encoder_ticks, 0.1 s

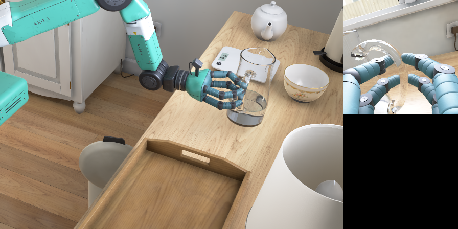R joints 51 62 100 37 -78 92, 382 -634 948, 5 -100 4, -97 -6 -22, 10, tips 15 -17 147, 18 9 145, -18 16 147, -18 -7 145. Torso joints 774. Camera -852 -851 1773, 76 25 -60, 37 -92 9
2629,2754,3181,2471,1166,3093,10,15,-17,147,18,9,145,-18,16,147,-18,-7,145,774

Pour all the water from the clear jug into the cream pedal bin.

2627,2749,3189,2473,1159,3118,0,20,15,129,15,-22,125,-21,-28,118,-22,17,131,774
